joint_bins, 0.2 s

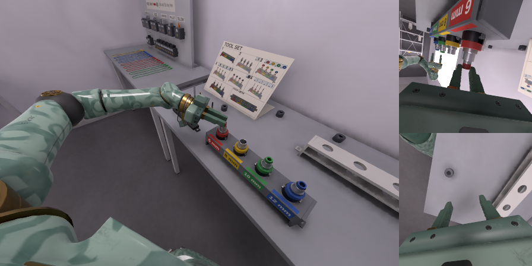R joints 114 94 -79 132 -128 140 -109, 312 -400 1053, 0 -1 -100, 99 11 0, 62. L joints 87 53 -88 97 -36 51 -98, 522 94 1011, 3 -97 -25, 100 4 0, 18. Torso joints 274. Base. Head 23 46. Camera 167 31 1311, 64 27 -72, 39 -92 0

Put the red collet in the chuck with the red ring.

128 128 128 128 128 128 128 145 125 128 128 127 128 128 125 0 128 128 128 128 128 128
